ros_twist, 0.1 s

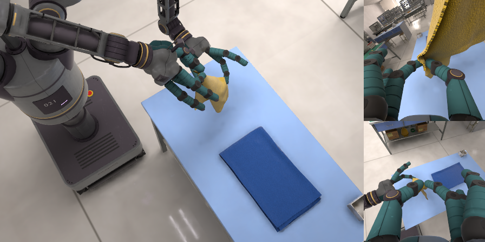R 553 540 1264, 31 69 -66, 92 -39 2, 0, tips 0 -17 232, 37 124 232, 0 12 234, -37 124 232. L 524 679 1005, 94 18 -29, 5 -91 -41, 2, tips 0 18 233, 37 -124 232, 0 -12 236, -37 -125 232. Camera 1093 176 2396, -34 17 -93, 54 84 -5

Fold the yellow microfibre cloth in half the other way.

right_twist: {linear: {x: -0.037, y: -0.047, z: -0.020}, angular: {x: -0.06, y: -0.02, z: 0.17}}
right_gripper: {position: 0.000}
right_thumb: {thumb_x: 0.000, thumb_y: 0.000, thumb_z: 0.000}
right_index: {index_x: 0.000, index_y: 0.000, index_z: 0.000}
right_middle: {middle_x: 0.000, middle_y: 0.000, middle_z: 0.000}
right_ring: {ring_x: 0.000, ring_y: 0.000, ring_z: 0.000}
left_twist: {linear: {x: -0.038, y: 0.061, z: 0.057}, angular: {x: 0.39, y: 0.24, z: -0.34}}
left_gripper: {position: 0.000}
left_thumb: {thumb_x: 0.000, thumb_y: 0.000, thumb_z: 0.000}
left_index: {index_x: 0.000, index_y: 0.000, index_z: 0.000}
left_middle: {middle_x: 0.000, middle_y: 0.000, middle_z: 0.000}
left_ring: {ring_x: 0.000, ring_y: 0.000, ring_z: 0.000}
